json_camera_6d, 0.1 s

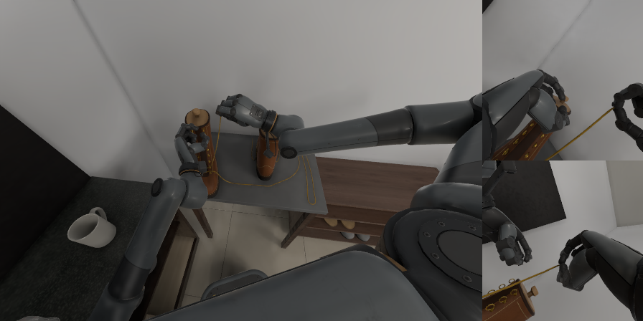R -62 -149 499, -79 -22 57, -50 -32 -81, 0, tips 17 39 108, 24 51 110, 6 45 65, -13 42 58. L -137 -100 542, 42 -66 62, 85 52 -2, 3, tips 17 -32 108, 25 -60 109, 6 -43 75, -13 -41 67. Base. Camera 632, 0 -65 -76
{"right": {"position": [-0.062, -0.149, 0.499], "rotation": [-0.356, 0.923, -0.144, -0.497, -0.318, -0.807], "gripper": 0.000, "thumb": [0.017, 0.039, 0.108], "index": [0.024, 0.051, 0.110], "middle": [0.006, 0.045, 0.065], "ring": [-0.013, 0.042, 0.058]}, "left": {"position": [-0.137, -0.100, 0.542], "rotation": [0.307, -0.536, -0.786, 0.853, 0.521, -0.022], "gripper": 0.003, "thumb": [0.017, -0.032, 0.108], "index": [0.025, -0.060, 0.109], "middle": [0.006, -0.043, 0.075], "ring": [-0.013, -0.041, 0.067]}, "base": [0.000, 0.000, 0.000]}

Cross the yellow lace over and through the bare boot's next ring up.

{"right": {"position": [-0.069, -0.182, 0.485], "rotation": [-0.295, 0.955, -0.011, -0.496, -0.163, -0.853], "gripper": 0.000, "thumb": [0.018, 0.044, 0.106], "index": [0.024, 0.046, 0.107], "middle": [0.006, 0.045, 0.065], "ring": [-0.013, 0.042, 0.058]}, "left": {"position": [-0.131, -0.115, 0.531], "rotation": [0.217, -0.471, -0.855, 0.830, 0.550, -0.093], "gripper": 0.003, "thumb": [0.017, -0.032, 0.108], "index": [0.025, -0.060, 0.109], "middle": [0.006, -0.044, 0.075], "ring": [-0.013, -0.041, 0.066]}, "base": [0.000, 0.000, 0.000]}
